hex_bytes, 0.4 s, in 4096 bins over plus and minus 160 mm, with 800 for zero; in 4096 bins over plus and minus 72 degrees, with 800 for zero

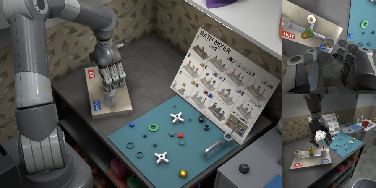R -128 1177 1266, 3 100 -5, 53 -6 -85, 53, tips 0 -39 175, 30 37 178, 0 38 178, -30 37 178. Base. Camera 1343, 0 71 71, 100 0 0

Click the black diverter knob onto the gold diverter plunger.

7FF8017BA800800800A5B800800800800800800800800800800800800800800800
